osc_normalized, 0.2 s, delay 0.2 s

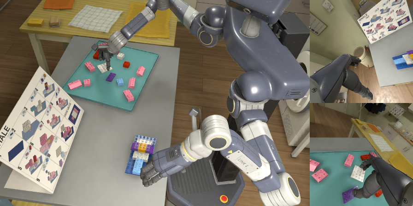R 570 -355 84, 11 5 -99, 35 -94 -1, 71, tips 15 3 124, 23 90 125, 7 89 125, -10 40 66, -21 39 60. L 391 404 281, 0 0 -100, -100 0 0, 96, tips 15 12 123, 21 -106 124, 4 -106 125, -13 -107 122, -28 -104 102. Base. Camera 508 794 1034, -13 -66 -74, -99 13 5

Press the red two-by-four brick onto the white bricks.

[0.044, -0.184, -0.003, 0.002, -0.011, -0.225, -0.48, 0.000, 0.000, 0.000, 0.000, 0.000, 0.000, 0.000, 0.000, 0.000, 0.000, 0.000, 0.000, 0.000, 0.000, 0.000, 0.000, 0.000, 0.000, 0.000, 0.000, 0.000, -1.00, 0.000, 0.000, 0.000, 0.000, 0.000, 0.000, 0.000, 0.000, 0.000, 0.000, 0.000, 0.000, 0.000, 0.000, 0.000, 0.000, 0.000, 0.000]
